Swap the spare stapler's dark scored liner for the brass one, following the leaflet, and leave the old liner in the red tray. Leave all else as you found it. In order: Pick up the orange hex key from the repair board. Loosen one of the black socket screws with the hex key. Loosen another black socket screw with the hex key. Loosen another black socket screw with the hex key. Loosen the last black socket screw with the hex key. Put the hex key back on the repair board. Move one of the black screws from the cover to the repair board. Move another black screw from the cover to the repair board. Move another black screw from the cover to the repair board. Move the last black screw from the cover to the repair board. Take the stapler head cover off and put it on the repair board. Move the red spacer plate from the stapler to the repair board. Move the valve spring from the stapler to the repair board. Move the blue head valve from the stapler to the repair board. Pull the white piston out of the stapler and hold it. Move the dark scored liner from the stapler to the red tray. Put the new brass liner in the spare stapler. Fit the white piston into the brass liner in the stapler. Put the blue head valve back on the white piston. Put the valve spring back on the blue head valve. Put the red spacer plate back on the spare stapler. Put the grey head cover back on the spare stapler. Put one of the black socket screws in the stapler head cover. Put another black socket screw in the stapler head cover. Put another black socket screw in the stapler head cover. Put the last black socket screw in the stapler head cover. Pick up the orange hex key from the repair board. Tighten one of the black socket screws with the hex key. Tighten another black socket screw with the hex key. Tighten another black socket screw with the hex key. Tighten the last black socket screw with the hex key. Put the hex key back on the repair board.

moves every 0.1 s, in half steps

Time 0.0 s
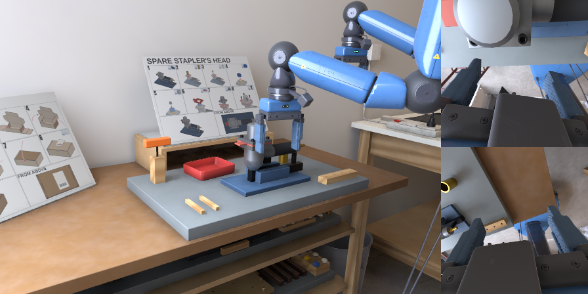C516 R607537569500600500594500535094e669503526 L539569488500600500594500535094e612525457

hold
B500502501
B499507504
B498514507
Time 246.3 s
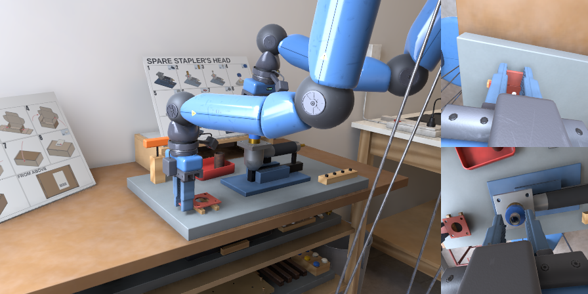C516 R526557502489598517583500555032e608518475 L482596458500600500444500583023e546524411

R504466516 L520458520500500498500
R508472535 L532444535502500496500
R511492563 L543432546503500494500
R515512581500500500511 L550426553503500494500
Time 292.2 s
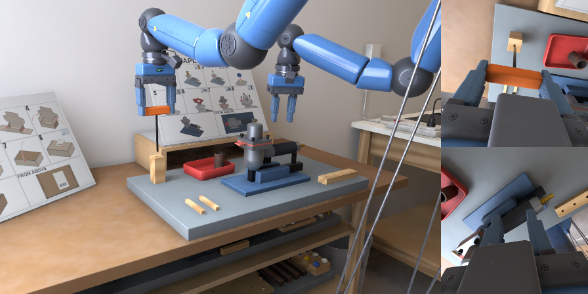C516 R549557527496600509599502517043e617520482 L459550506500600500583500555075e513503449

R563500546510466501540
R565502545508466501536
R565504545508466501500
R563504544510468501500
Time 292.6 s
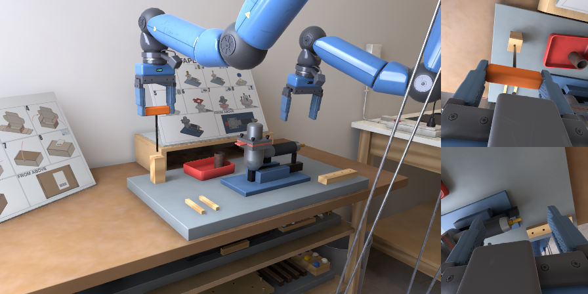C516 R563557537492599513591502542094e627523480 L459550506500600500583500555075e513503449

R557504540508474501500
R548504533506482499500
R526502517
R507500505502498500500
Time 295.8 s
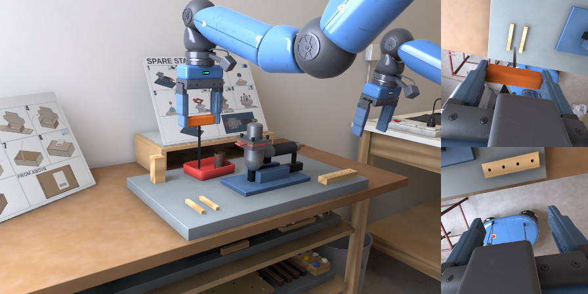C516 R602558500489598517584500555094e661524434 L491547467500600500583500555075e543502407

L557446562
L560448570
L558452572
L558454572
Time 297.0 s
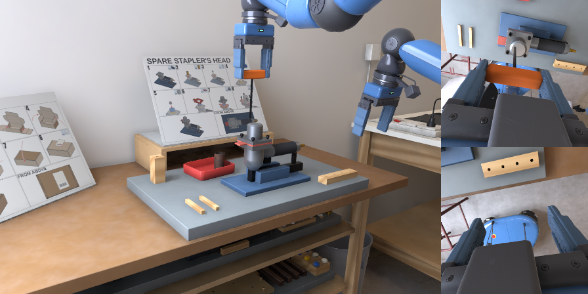C516 R602558500489598517584500555094e661524434 L522524503500600500583500555075e553484431

hold
hold
hold
L503496492500488500500
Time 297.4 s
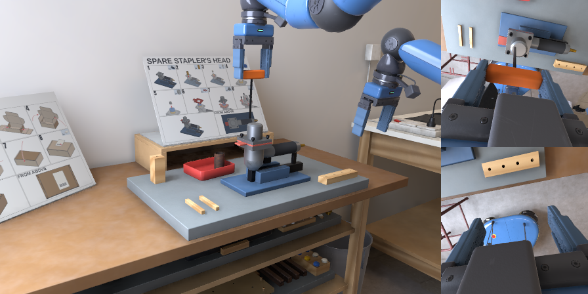C516 R602558500489598517584500555094e661524434 L522524503500600500583500555075e553484431

L504494479500476500500
L505500473500470498500
L505508473500468498500
L503514476500468500500
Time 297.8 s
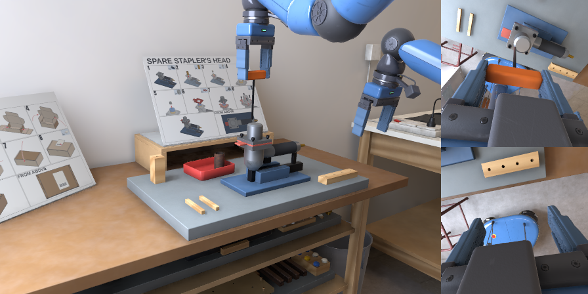C516 R602558500489598517584500555094e661524434 L523524498500600500570500572075e554489428

L504518481500468500500
L504522485500468500500
L503526490500468500500
L501526494500470500500
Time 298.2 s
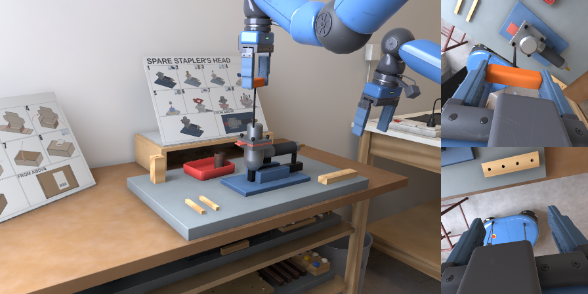C516 R602558500489598517584500555094e661524434 L524529494500600500549500587075e555494424

L501526494500466500500
L502516496500446500500
L500504500500422500500
L500498500500412500500
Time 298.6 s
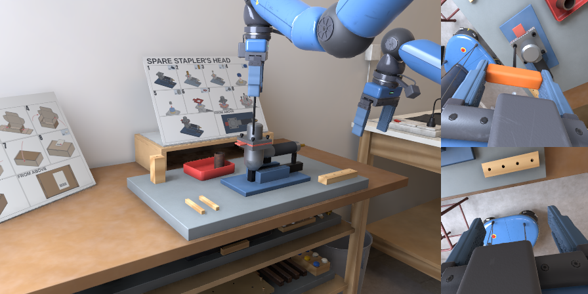C516 R602558500489598517584500555094e661524434 L524533494500600500509500600075e556495423

L502498500500410500500
L502500500500410500500
L500500500500410500500
L500498500502410500500
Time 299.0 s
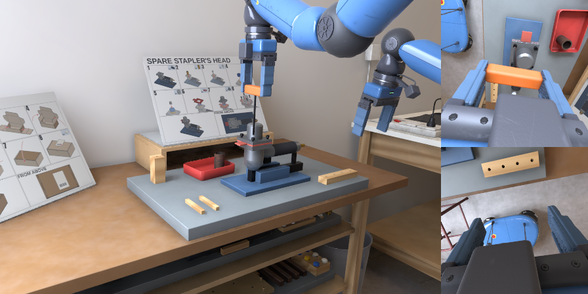C516 R602558500489598517584500555094e661524434 L524533494500600500443500582075e556495423

L500498500502410500500
L500498500500410500500
L500498500500418500500
L502500500500450500500
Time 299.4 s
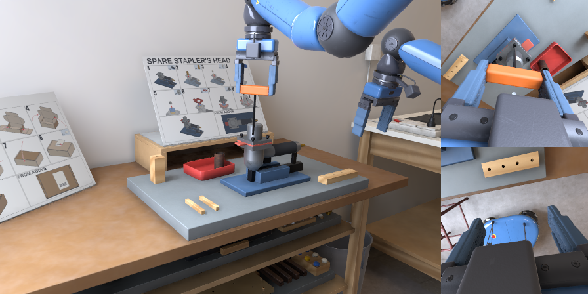C516 R602558500489598517584500555094e661524434 L524533494500600500404500528075e556495423

L502500500500482500500
hold
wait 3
L500498498
hold
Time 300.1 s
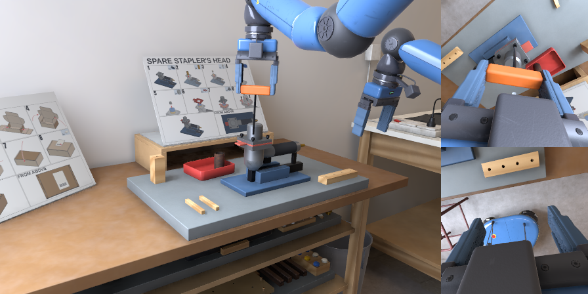C516 R602558500489598517584500555094e661524434 L524533494500600500402500520075e556495423

hold
hold
L500508500
L500518500
L500516498
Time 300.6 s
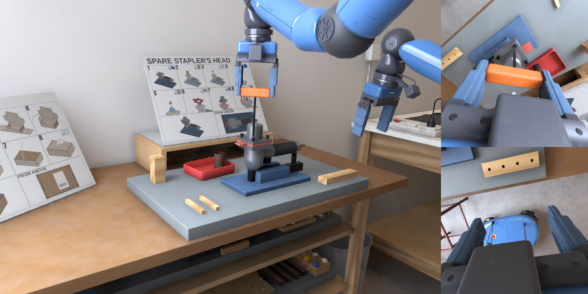C516 R602558500489598517584500555094e661524434 L524535494500600500402500520075e556496423

L500508500
hold
hold
hold
L500502500
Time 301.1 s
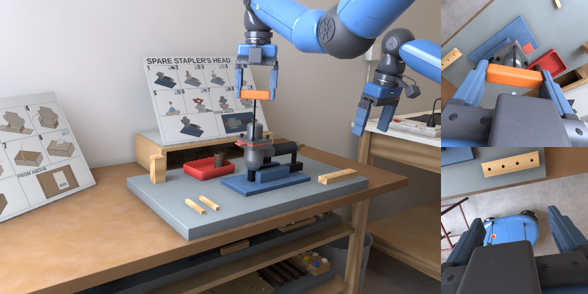C516 R602558500489598517584500555094e661524434 L524536494500600500402500520075e556496422

L500502500500522500500
L500502500500564500500
L500502498500592500500
L500502498500602500500
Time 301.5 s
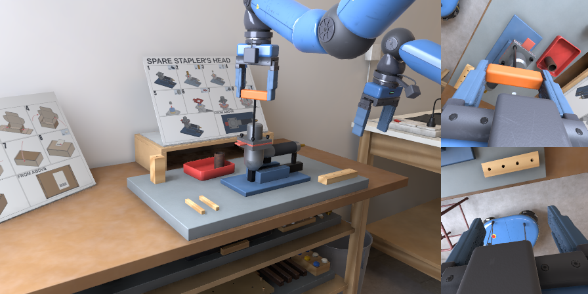C516 R602558500489598517584500555094e661524434 L524536494500600500419500559075e556496422

L500502498500602500500
L500502500498600500500
L500502500498600500500
L500502498500602500500
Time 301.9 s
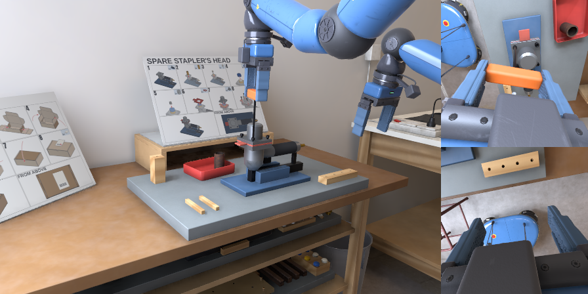C516 R602558500489598517584500555094e661524434 L524536494500600500484500599075e556496423

L500502498500602500500
L500502500498600500500
L500502500498600500500
L500502500500600500500
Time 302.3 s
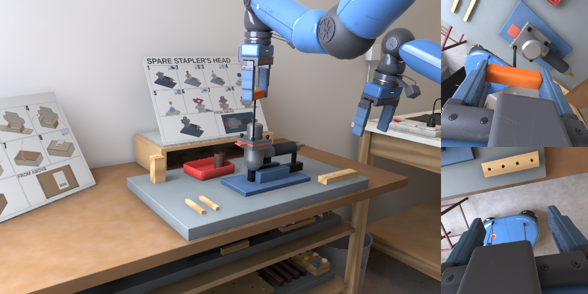C516 R602558500489598517584500555094e661524434 L524536494500600500558500581075e556496422

L500502498500600500500
L500502500500602500500
L498502500498600500500
L498502500498600500500
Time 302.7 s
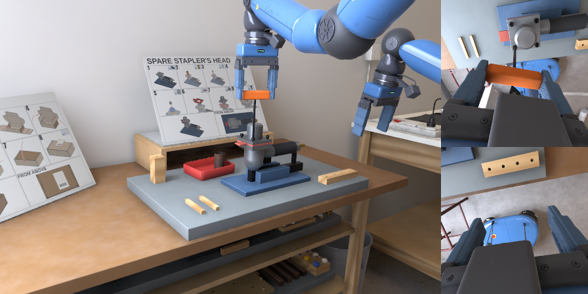C516 R602558500489598517584500555094e661524434 L524536494500600500599500517075e556496422

L500502500500600500500
L500502500500600500500
L500502500500600500500
L500502500500600500500
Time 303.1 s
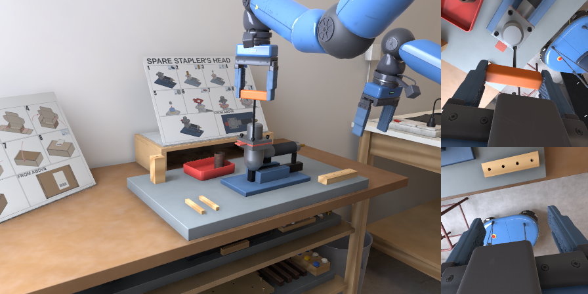C516 R602558500489598517584500555094e661524434 L524536494500600500582500443075e556496423

L500502500500602500500
L500502500500600500500
L502502500500600502500
L502502500500600502500
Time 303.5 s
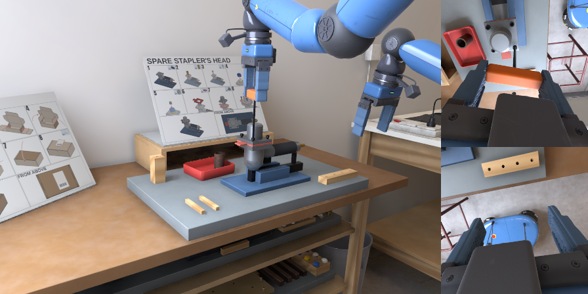C516 R602558500489598517584500555094e661524434 L524536494500600500518500402075e556496423

L500502500500602500500
L500502500500602500500
L500502500500600500500
L500502500500600500500
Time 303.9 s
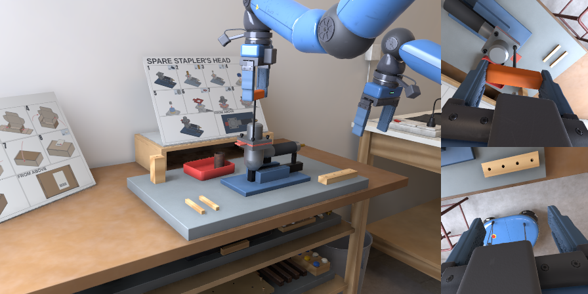C516 R602558500489598517584500555094e661524434 L524536494500600500443500418075e556496423

L500498500500576500500
L500490500500536500500
L500488500500484500500
L500488500500432500500
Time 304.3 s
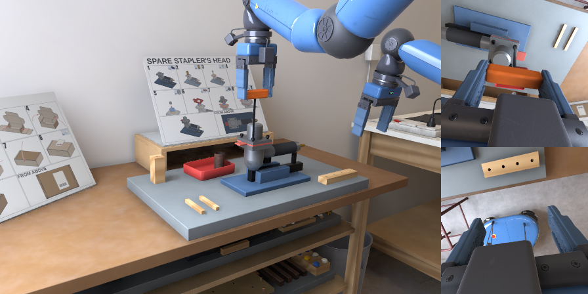C516 R602558500489598517584500555094e661524434 L524535494500600500423500437075e556495423

L502494498500404500500
L502498498500398500500
L500500500500396500500
L498500500500394500500
